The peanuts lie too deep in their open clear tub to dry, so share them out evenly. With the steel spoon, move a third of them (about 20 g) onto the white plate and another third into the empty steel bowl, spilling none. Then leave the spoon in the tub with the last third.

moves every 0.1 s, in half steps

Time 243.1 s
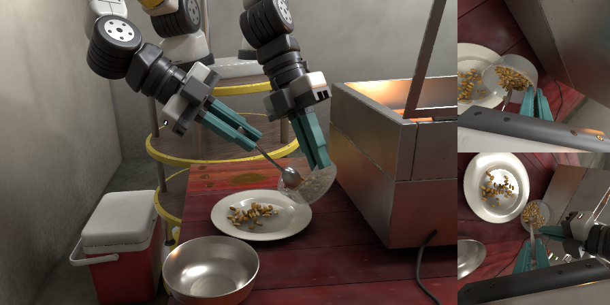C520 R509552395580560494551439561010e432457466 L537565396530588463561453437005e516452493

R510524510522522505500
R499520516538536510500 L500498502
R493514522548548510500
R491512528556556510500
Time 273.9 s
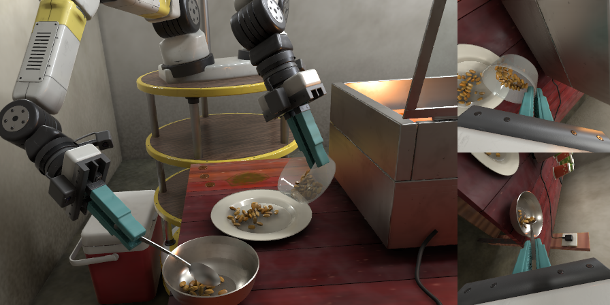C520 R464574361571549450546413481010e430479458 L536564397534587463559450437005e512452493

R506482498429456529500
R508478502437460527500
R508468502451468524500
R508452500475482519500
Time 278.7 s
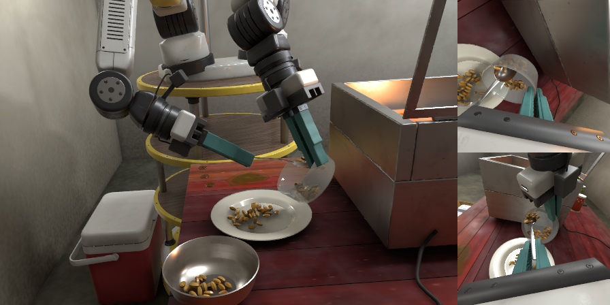C520 R507565409588547500517468407010e453460460 L535564397536586463558449437005e511453493

R514504501559524476500
R506504498555522482500
R494504500544516490500
R484502501534512495500
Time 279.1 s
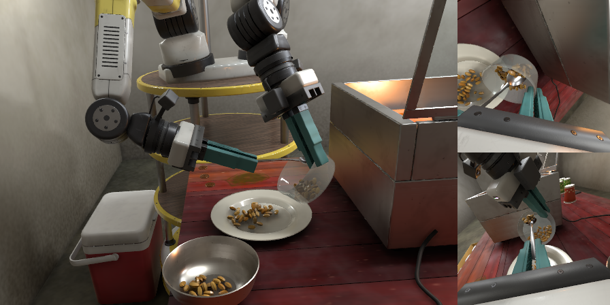C520 R509567409593536502501504400010e451469457 L535564396536586463558449437005e511453493

R476500501516506503500
R468502499498500506500
R464504497486496509500
R464506495482494509500
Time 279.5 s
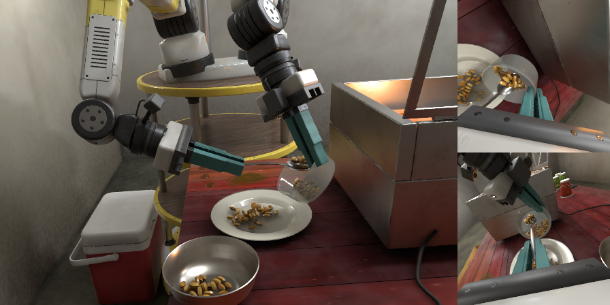C520 R502568408592538502498510400010e448469457 L535564396536586463558449437005e511453493

R472504495484494507500
R482504497488496506500
R492500500
hold
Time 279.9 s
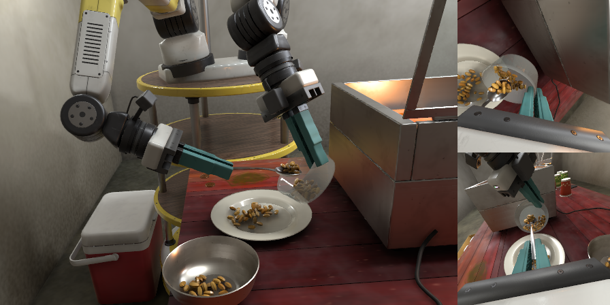C520 R497569407591542501501501400010e447469457 L535564396536586463558449437005e511453493

hold
hold
R492504500500498496500
R480512495500498490500
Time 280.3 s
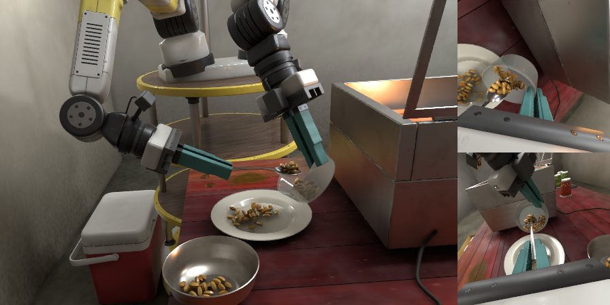C520 R496569407591541502501501400010e446470457 L536564397536586463558449437005e511453493

R464522491501500480500e469576485
R455528486503500476500e459600486
R457528478503502476500
R463520468501506480500
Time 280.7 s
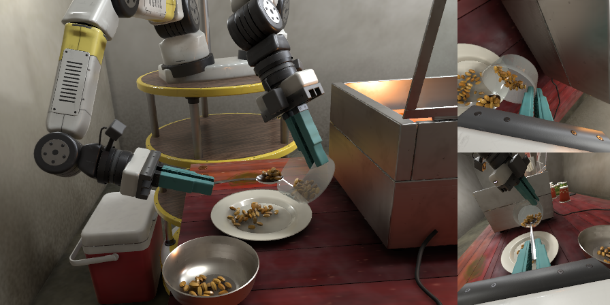C520 R488574404596529503502503400010e438488454 L535564396536586463558449437005e511453493

R472512459500514488500
R476506453500520494500
R474504451500524498500
R464502453500526500500
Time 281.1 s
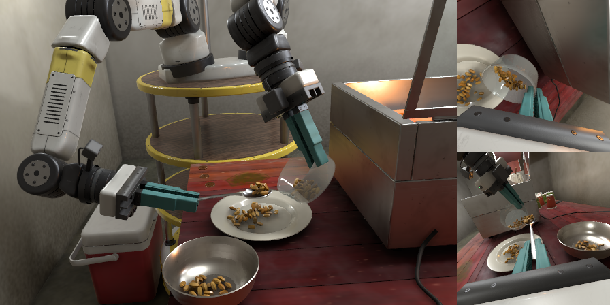C520 R482577394598520492492503400010e432497455 L536564397536586463558449437005e511453493

R460502454500528500500
R458502454500530500500
R460502456500530502500
R460500458500526506500
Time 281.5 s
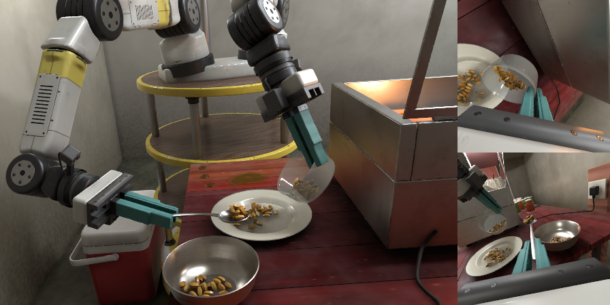C520 R472579382593521469468504405010e427497457 L535564396536586463558449437005e511453493

R466500461501522514500
R469498465503518522500e518460497
R477496473503514530500
R483498477503508534500
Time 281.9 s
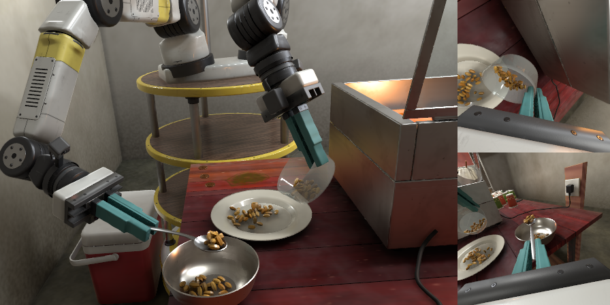C520 R466579374585532458456500410010e430488457 L536564396536586463558449437005e511453493

R489500482501500536500
R493500484497494536500
R495496484482484537500
R495494482468474539500
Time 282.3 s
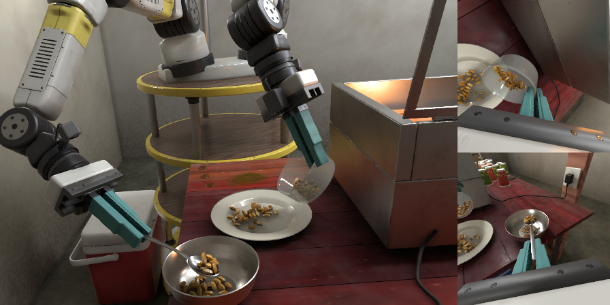C520 R463579369573555459462482409010e437480456 L535564396536586463558449437005e511453493

R497492482458468540500
R499488482450464540500
R501486484444460540500
R503486484440458538500
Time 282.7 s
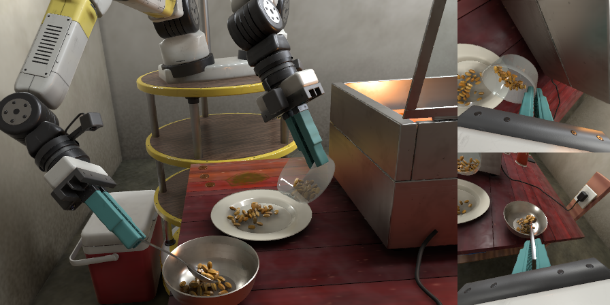C520 R462577365567560456497444418010e439476456 L535564396536586463558449437005e511453493

R503484484435456535500e496506500
R503484486431454533500
R502486490427452531500
R504484492425450531500
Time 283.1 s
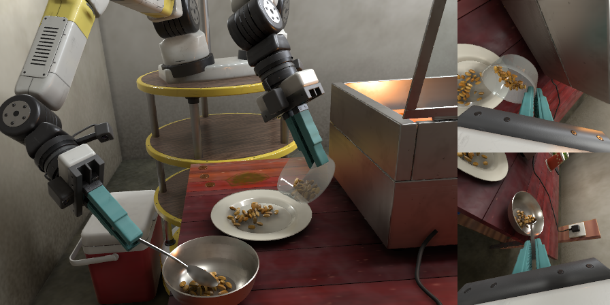C520 R463575362568555451533418454010e436478457 L536564396536586463558449437005e511453493

R506482494423450531500
R506482496425452529500
R506478500437460525500
R508468502449468524500
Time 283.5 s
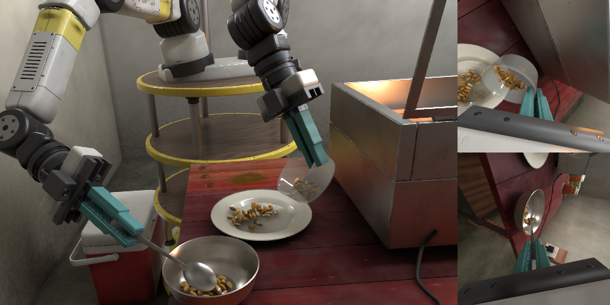C520 R463572360575542450557420519010e431483457 L535564396536586463558449437005e511453493

R510450500471480521500e516474501
R508438498493492518500
R510440496505500514500
R506454498510504510500
